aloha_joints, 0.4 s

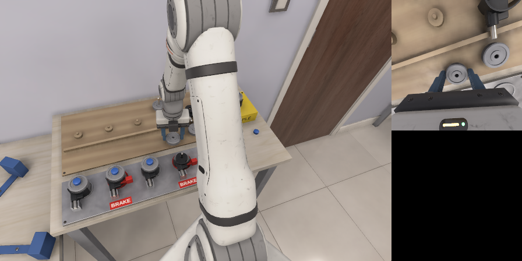R joints 30 32 120 0 28 11, 446 -228 908, -1 0 -100, -66 -75 0, 54. Torso joints 553. Base. Camera 50 155 1594, 39 -52 -76, -74 -66 6
[0.532, 0.560, 2.099, -0.007, 0.489, 0.190, 0.49, 0.553, 0.000, 0.000, 0.000]

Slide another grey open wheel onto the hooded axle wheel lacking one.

[0.534, 0.439, 2.152, -0.006, 0.556, 0.187, 0.40, 0.553, 0.000, 0.000, 0.000]
